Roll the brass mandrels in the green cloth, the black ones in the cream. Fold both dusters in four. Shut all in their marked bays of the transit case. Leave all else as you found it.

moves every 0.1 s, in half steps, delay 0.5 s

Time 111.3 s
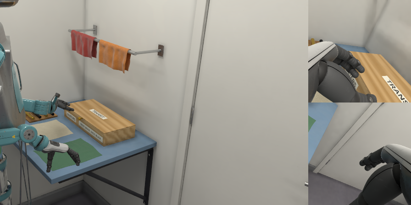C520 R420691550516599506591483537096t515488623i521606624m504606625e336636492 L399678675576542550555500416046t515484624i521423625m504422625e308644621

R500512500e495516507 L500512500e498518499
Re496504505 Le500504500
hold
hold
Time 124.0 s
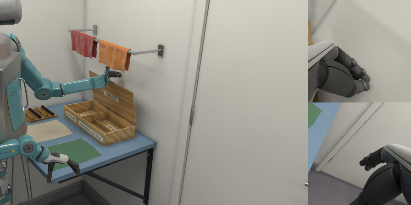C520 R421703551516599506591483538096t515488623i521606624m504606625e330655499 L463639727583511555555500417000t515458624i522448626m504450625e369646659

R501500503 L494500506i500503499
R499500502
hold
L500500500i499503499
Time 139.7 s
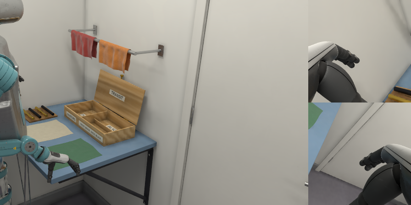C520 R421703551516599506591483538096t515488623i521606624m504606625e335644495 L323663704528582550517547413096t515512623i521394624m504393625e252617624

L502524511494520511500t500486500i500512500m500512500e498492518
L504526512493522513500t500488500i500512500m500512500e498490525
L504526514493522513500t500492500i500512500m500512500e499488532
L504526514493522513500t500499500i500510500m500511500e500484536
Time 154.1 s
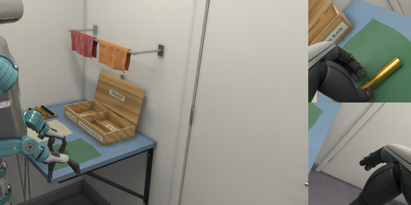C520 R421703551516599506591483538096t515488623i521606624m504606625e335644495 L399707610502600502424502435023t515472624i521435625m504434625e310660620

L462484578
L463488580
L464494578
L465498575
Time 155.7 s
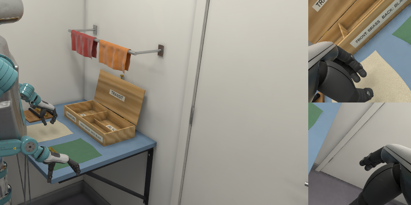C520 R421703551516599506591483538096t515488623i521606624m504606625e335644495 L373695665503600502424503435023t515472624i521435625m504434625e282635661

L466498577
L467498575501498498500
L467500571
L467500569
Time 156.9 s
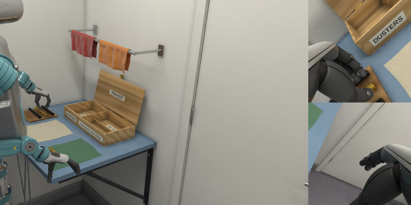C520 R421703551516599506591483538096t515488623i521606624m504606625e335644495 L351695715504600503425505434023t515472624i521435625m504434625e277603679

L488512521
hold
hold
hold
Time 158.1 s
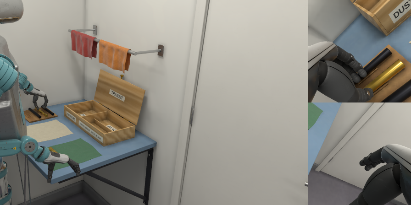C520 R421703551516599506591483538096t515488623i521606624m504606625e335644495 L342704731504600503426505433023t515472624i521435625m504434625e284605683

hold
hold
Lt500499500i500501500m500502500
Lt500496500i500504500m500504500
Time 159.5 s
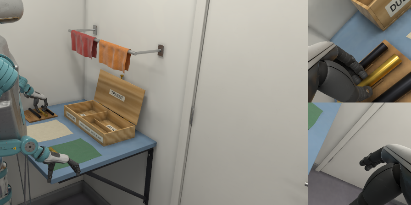C520 R421703551516599506591483538096t515488623i521606624m504606625e335644495 L343709731504600503426505433015t515469624i521438625m504439625e285609682

hold
hold
hold
L500480500
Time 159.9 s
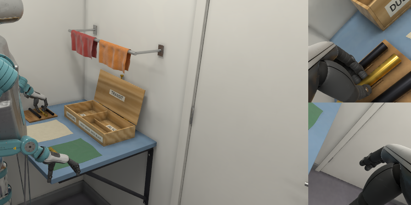C520 R421703551516599506591483538096t515488623i521606624m504606625e335644495 L342709731504600503426505433011t515466623i521440625m504439625e285609682

L501460498
L503460491
L510466482t502487494i499510496m500502500
L518470468t500510504i500494503m499495504
L516482474t500506505i500497503m499498504
L506494489t500505504i500498502m499500503
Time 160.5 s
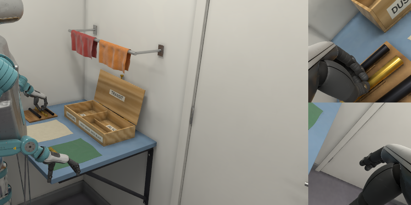C520 R421703551516599506591483538096t515488623i521606624m504606625e335644495 L342706731504600503426505433000t516456620i521448622m505446622e285608683

L501498498500500500500t500499502i500502501m500503501
L500500500t500496500i500504500m500504500
Lt500496500i500505500
Lt500494498i500504499m500503499
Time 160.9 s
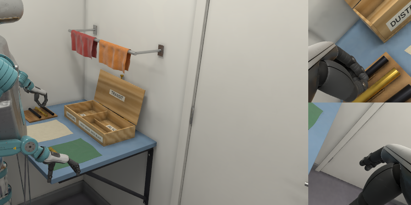C520 R421703551516599506591483538096t515488623i521606624m504606625e335644495 L345699726504600503426505433000t515457621i521445624m504446624e281602682

Lt501492497i499504498
L498500506t501499499i500498499m500496500
L494502511t500510500i500490500m500490500
L493504513t500516500i500487500m500485501
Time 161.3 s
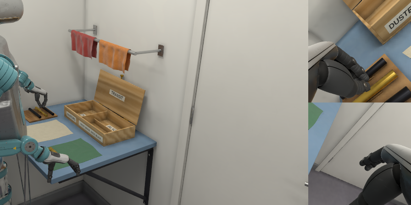C520 R421703551516599506591483538096t515488623i521606624m504606625e335644495 L345698726504600503426505433000t515459625i521446625m504448626e280602682

L493504513m500487500
L493504513t500509500
L494508511
L495510509
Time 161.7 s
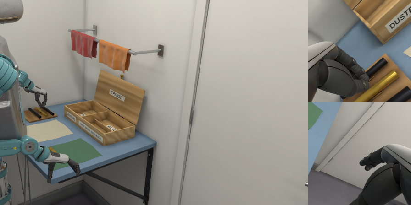C520 R421703551516599506591483538096t515488623i521606624m504606625e335644495 L345698727504600503426505433000t515457624i521446625m504448625e281602682

L497510508
L498512506
L499512504
L497512503
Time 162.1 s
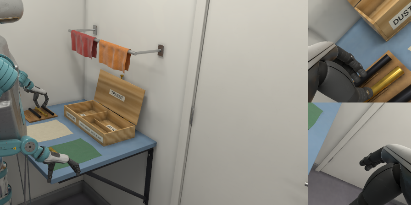C520 R421703551516599506591483538096t515488623i521606624m504606625e335644495 L343699730504600503426505433023t515472624i521434625m504433625e282602683

L497510501
L499506502
L500502500
L500500500499500502500
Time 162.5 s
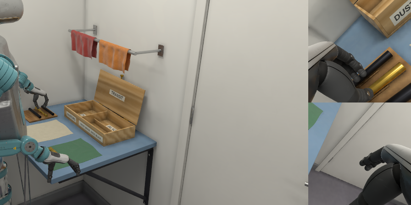C520 R421703551516599506591483538096t515488623i521606624m504606625e335644495 L343702731504600503426505433024t515473624i521434625m504433625e283603683

hold
hold
hold
L500508500
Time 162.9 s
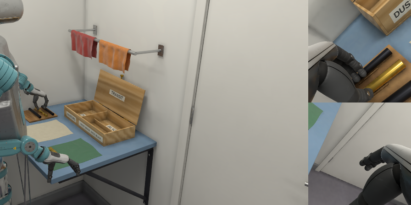C520 R421703551516599506591483538096t515488623i521606624m504606625e335644495 L343704731504600503426505433024t515473624i521434625m504433625e284605683

L500516500
L500518500
L500520500
L500520500
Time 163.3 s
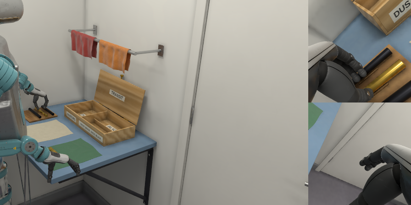C520 R421703551516599506591483538096t515488623i521606624m504606625e335644495 L343704731503600503426504433024t515473624i521434625m504433625e284605683

L500516500
L500508500
hold
hold
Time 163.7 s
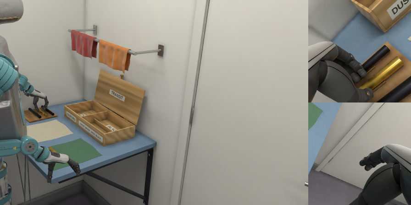C520 R421703551516599506591483538096t515488623i521606624m504606625e335644495 L342707731503600503426504433024t515473624i521434625m504433625e285607683

Lt500498500i500502500m500501500
L499506497t500496500i500504500m500503500
hold
Lt500497500i500504500m500503501
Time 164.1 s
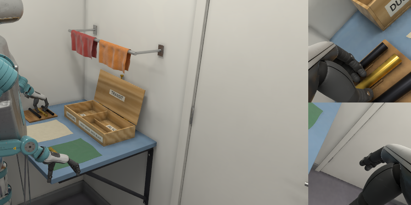C520 R421703551516599506591483538096t515488623i521606624m504606625e335644495 L343709731503600504426505433024t515473624i521434625m504434625e286610682

Lt500497500i500504500m500503501
Li500504500m500503501
Lt500497499i500502499m500501499
Lt501486496i500508497m500504498
Lt503476491i499514494m501507496
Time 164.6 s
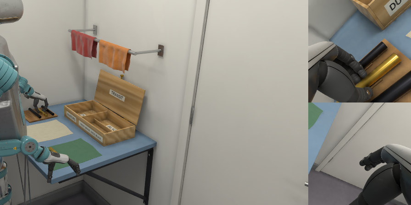C520 R421703551516599506591483538096t515488623i521606624m504606625e335644495 L343709731503600504426505433018t515470624i521437625m504437624e286610682

Lt503474489i499516493m501508496
Lt503475490i499518493m501510496
hold
hold
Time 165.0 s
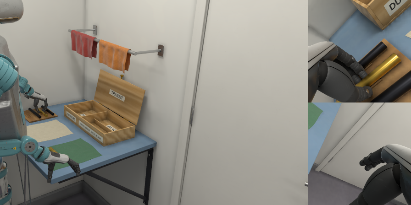C520 R421703551516599506591483538096t515488623i521606624m504606625e335644495 L343709731503600503426504433015t515469624i521439626m504439626e286610682

hold
hold
L500496500
L500490500
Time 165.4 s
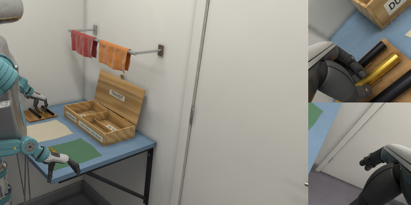C520 R421703551516599506591483538096t515488623i521606624m504606625e335644495 L342710731503600503426504433012t515466624i522440625m505439625e286610682

L502484501
L500482500
L500482500
L500480500
L500480500
L500482500
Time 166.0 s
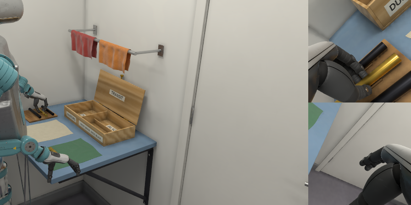C520 R421703551516599506591483538096t515488623i521606624m504606625e335644495 L343709731503600503426504433012t515467624i522440625m505439625e285609682

L500484500
L500488500
L500492500
hold
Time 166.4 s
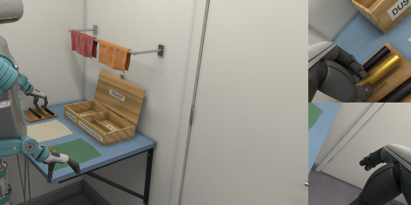C520 R421703551516599506591483538096t515488623i521606624m504606625e335644495 L343705731503600503426504433012t515467624i522440625m505439625e284606683

hold
hold
L510490484
L520482467
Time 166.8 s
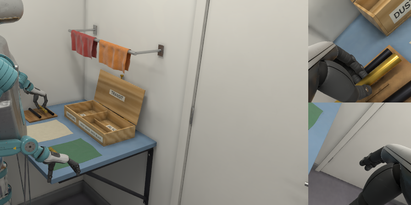C520 R421703551516599506591483538096t515488623i521606624m504606625e335644495 L342702731503600503426504433012t515467624i522440625m505439625e283604683

L523476457
L527474454
L529476449t504475490
L532480445
L533488442
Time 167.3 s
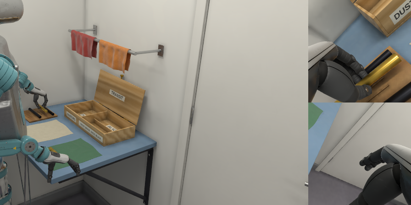C520 R421703551516599506591483538096t515488623i521606624m504606625e335644495 L343701730503600503426504433012t515467624i522440625m505439625e283603683

L535494438
L536496434
L537498430
L540500427
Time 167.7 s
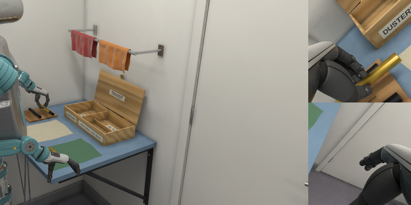C520 R421703551516599506591483538096t515488623i521606624m504606625e335644495 L349697720503600503426504433012t515467624i522440625m505439625e279602681

L541500425499502497500e507548479
L542498424e510550478
L541498421e514558471
L542498417e520562467
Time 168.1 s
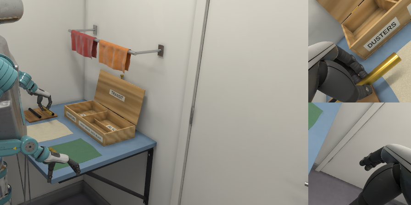C520 R421703551516599506591483538096t515488623i521606624m504606625e335644495 L356695707503600503426504433012t516467624i522440625m505440625e277608677

L544498418e525564464
L544500418500502500500e530564462
L544500418e534564457
L544500418e537560454
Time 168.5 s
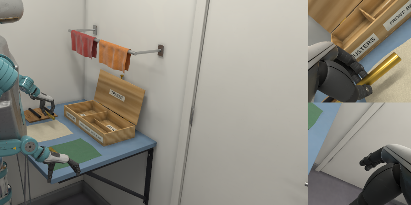C520 R421703551516599506591483538096t515488623i521606624m504606625e335644495 L365695691504600503425505434012t516467624i522440625m505440625e278619672

L544500418e543556451
L543498420e543552449
L542500422e546548448
L542500424501502498500e546544448
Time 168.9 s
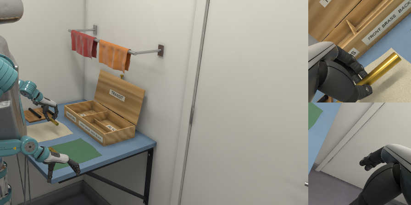C520 R421703551516599506591483538096t515488623i521606624m504606625e335644495 L375695673504600503425505434012t516467624i522440625m505440625e283633664

L543500426e548538449
L543504426e550534448
L543506426e551528446
L544512424e552524444
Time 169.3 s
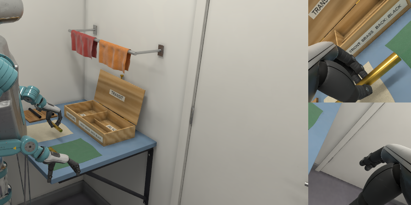C520 R421703551516599506591483538096t515488623i521606624m504606625e335644495 L384696655504600503425505434012t516467624i522440625m505440625e292646654

L546516425e552520444
L540522434e547514451
L534526444
L525528460
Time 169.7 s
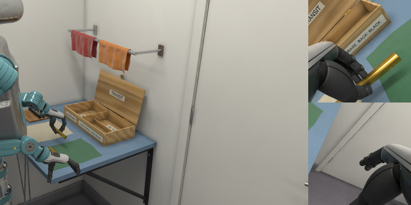C520 R421703551516599506591483538096t515488623i521606624m504606625e335644495 L394696639504600504424506435012t516467624i522440625m505440625e302655642

L515528476
L508534488
L504538495
L501526498
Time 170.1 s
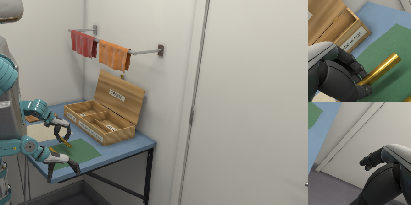C520 R421703551516599506591483538096t515488623i521606624m504606625e335644495 L403700623504600504424506435012t516467624i522440625m505440625e313659630

hold
hold
hold
L499500502
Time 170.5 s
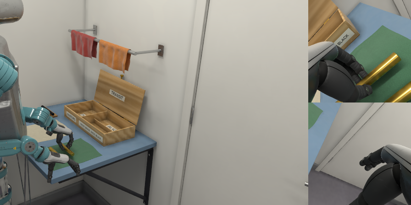C520 R421703551516599506591483538096t515488623i521606624m504606625e335644495 L407707617504600504424506435012t516467624i522440625m505440625e317660625

L499502502
L500504500
hold
L500500500
L500500500
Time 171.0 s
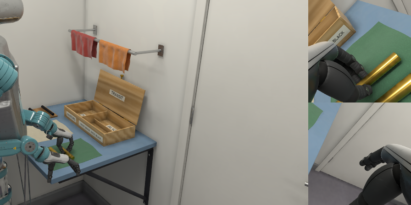C520 R421703551516599506591483538096t515488623i521606624m504606625e335644495 L407711617505600503424506435012t516467624i522440625m505440625e317660625

hold
hold
hold
hold
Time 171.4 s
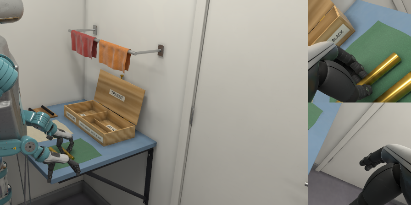C520 R421703551516599506591483538096t515488623i521606624m504606625e335644495 L407712617505600503424506435012t516467624i522440625m505440625e317660625

L500502500
hold
Lt502473489i498518493
hold
hold
L500498500
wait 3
L500500500t503474490i499517494
Lt501484494i500510496m500504498
Lt500498499i500499499m499498500
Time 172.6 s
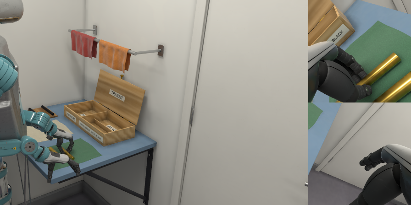C520 R421703551516599506591483538096t515488623i521606624m504606625e335644495 L407712617504600503424506435012t515467624i521440625m505440625e317660625

Lt500505500i501494500m499495500
Lt500506500i500494500m499495500
Lt500506501i500495500m500495500
Lt500503501i500498500m500498500
hold
Li500501500
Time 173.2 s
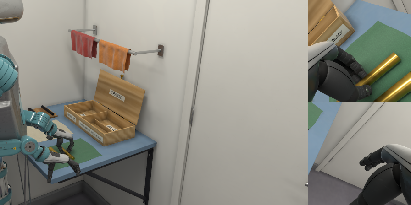C520 R421703551516599506591483538096t515488623i521606624m504606625e335644495 L407712617505600503424506435014t515467624i521438625m504438625e317660625

hold
hold
hold
hold
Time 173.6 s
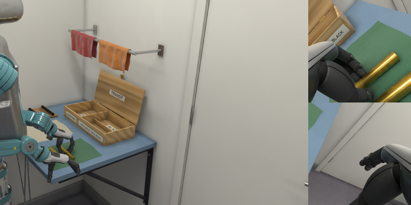C520 R421703551516599506591483538096t515488623i521606624m504606625e335644495 L408712617505600503424506435024t515473624i521433625m504433625e317660625

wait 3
Lt499500500
R499500502t500503501i500497501m500497500 L500500500
R497500508499496502500t500508501i500492501m500491500 L500492500
R493500514499494502500t500512501i500489501m500488500e513504488 L497482501
R491500518499494502500t500512500i500488500m500488500e516506484 L498476499
R490500518499492502500t500511500i500489500m500488500e518506485 L500476500t501500500
R488500521499490504500t500512500i500489500m500488500e520508486 L500478500
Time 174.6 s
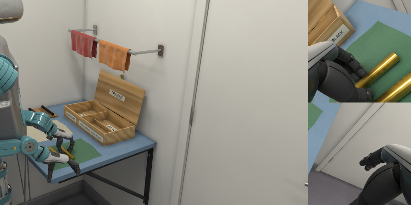C520 R421703551516599506591483538096t515488623i521606624m504606625e335644495 L407712617504600503424506435024t515472624i521434625m504433625e317660625

R488500523499490504500t500514500i500488500m500488500e524510487 L500480500499500502500
R489500524497490503500t500513500i500489500m500488500e529512485 L496486501
R489500526497490503500t500511500i500488500m500488500e536512483 L490490503499502502500
R488500528499488504500t500503500i500497500m500498500e540512482 L479492505499502502500
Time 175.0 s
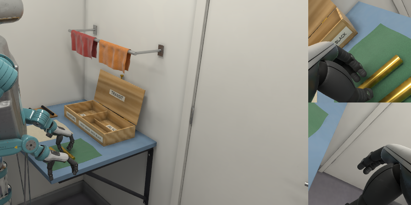C520 R419703554514599506589484542077t515501624i521592625m504593625e337645493 L407708617505600503424506435024t515472624i521434625m504433625e317660625

R486502527499488504500t501516497i500489498m500495498e542514483 L470492506497502501500
R486502527498488506500t500501500i500498500m500498500e543514487 L464494506497502503500
R488500528498488506500t500505499i500494499m500496499e532512499 L461494508499502504500
R487500530499488504500t501515497i500489498m500492499e526512505 L457496508499502504500
